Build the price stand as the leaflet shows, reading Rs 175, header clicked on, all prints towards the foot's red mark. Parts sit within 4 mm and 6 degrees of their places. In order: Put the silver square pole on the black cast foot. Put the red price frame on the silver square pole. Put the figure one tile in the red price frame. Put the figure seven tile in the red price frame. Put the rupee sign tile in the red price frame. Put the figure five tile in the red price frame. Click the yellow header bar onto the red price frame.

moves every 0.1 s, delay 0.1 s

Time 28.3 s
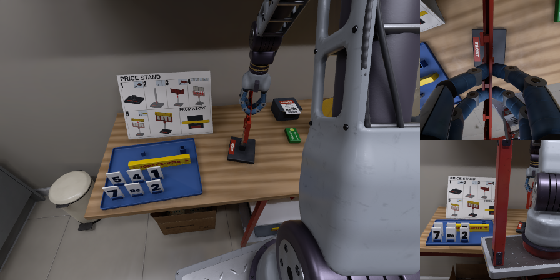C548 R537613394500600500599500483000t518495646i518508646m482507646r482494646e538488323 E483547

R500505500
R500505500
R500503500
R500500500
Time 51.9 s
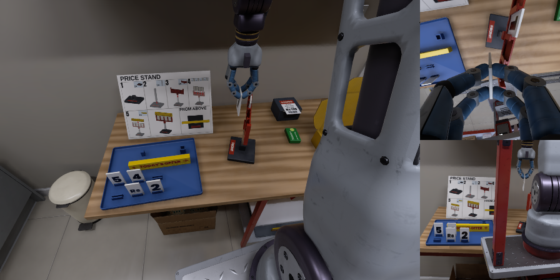C548 R525586383501600500600499497000t518494645i518508646m482508646r482494646e534476302 E483547

R520502509500509500500
R509507504500504500500
R503505501t500524485i500462473m500462473
hold
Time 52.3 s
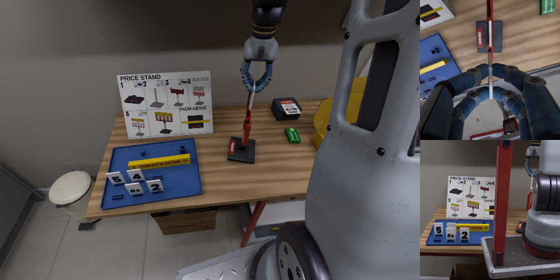C548 R535585387501600500598499482000t518494645i518508646m482508646r482494646e537477305 E483547

R500500500
hold
R500501501
R500503501501501500500
R500504501
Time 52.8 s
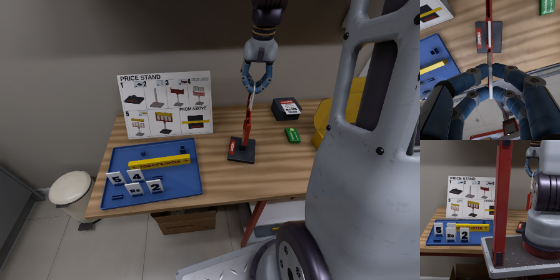C548 R535585387502600500598498482000t518494646i518508646m482508646r482494646e537477305 E483547

R501505500
R500506500
R500506500
R500506500
